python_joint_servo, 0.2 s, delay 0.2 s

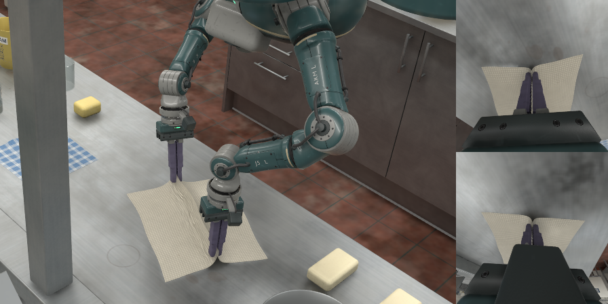R joints 40 0 -90 60 -123 54 -48, 237 74 35, -9 30 -95, -93 -36 -2, 2. L joints -30 49 -13 104 36 -60 -47, 141 323 34, 2 1 -100, 93 36 2, 2. Torso joints 828. Camera 226 1473 1077, -6 -82 -56, -100 1 9
right.servo_j([0.689, -0.004, -1.566, 1.042, -2.148, 0.938, -0.842])
right.gripper.move(0.002)
left.servo_j([-0.531, 0.860, -0.229, 1.821, 0.621, -1.050, -0.812])
left.gripper.move(0.002)
torso.move(0.828)

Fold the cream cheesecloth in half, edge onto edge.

right.servo_j([0.810, 0.122, -1.483, 1.289, -2.147, 1.061, -0.854])
right.gripper.move(0.000)
left.servo_j([-0.573, 0.906, -0.132, 2.126, 0.548, -1.241, -0.592])
left.gripper.move(0.000)
torso.move(0.829)
